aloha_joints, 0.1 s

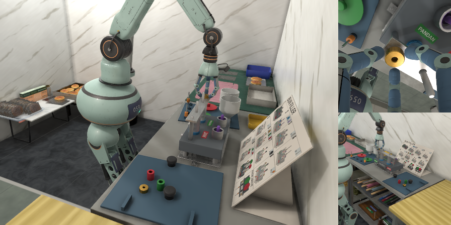R joints -2 21 113 0 41 86, 442 17 196, 0 0 -100, 10 -99 0, 34, tips 0 -25 147, 22 12 146, -21 12 147. Torso joints 313. Base. Camera 604 -993 543, -29 87 -41, 94 34 5
[-0.036, 0.366, 1.971, -0.001, 0.722, 1.505, 0.24, 0.000, -0.025, 0.147, 0.022, 0.012, 0.146, -0.021, 0.012, 0.147, 0.313, 0.000, 0.000, 0.000]

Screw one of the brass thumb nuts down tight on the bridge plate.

[-0.037, 0.366, 1.970, -0.003, 0.723, 1.036, 0.24, 0.000, -0.025, 0.147, 0.022, 0.012, 0.146, -0.021, 0.012, 0.147, 0.313, 0.000, 0.000, 0.000]
